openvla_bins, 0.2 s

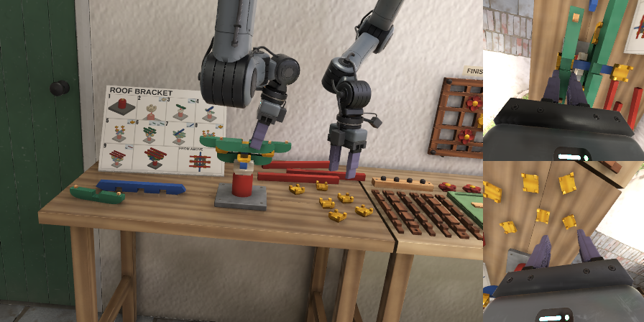R 275 25 1142, -7 95 32, 54 30 -79, 53. L 39 -49 1134, -33 89 31, 4 -31 95, 19. Base. Camera 508, 7 -95 -32

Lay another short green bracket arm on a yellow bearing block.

128 128 128 128 128 128 143 128 131 130 128 128 128 0 128 128 128
